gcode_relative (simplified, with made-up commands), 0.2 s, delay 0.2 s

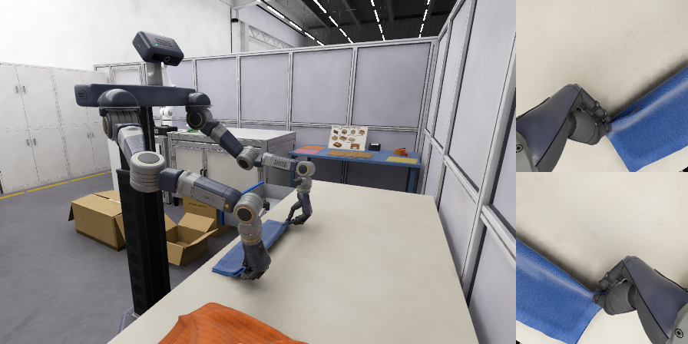R 578 -193 836, -60 13 -79, 80 9 -60, 0, tips 16 37 125, 21 52 126, 4 52 124, -12 47 122, -28 49 109. L 573 202 836, -61 -15 -78, -80 8 60, 0, tips 16 -35 124, 21 -49 125, 4 -51 124, -13 -48 122, -28 -50 109. Base. Camera 956 -849 1346, -45 86 -25, 89 46 1

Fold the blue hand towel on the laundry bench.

T1 G91 G1 X0.0 Y0.0 Z0.0 A0.0 B-0.2 C0.0 S47.4
T1 M100 (thumb) -0.6 -11.0 0.4
T1 M100 (index) 0.0 11.1 -0.9
T1 M100 (middle) -0.2 9.9 0.4
T1 M100 (ring) 0.6 6.5 -0.6
T1 M100 (little) 0.8 5.2 -0.9
T2 G91 G1 X0.7 Y0.0 Z0.6 A0.0 B-0.5 C0.0 S44.2
T2 M100 (thumb) -0.6 12.0 0.9
T2 M100 (index) -0.7 -10.6 -0.6
T2 M100 (middle) 0.2 -5.8 0.1
T2 M100 (ring) 1.4 -2.9 -1.6
T2 M100 (little) 0.8 -4.2 -0.4
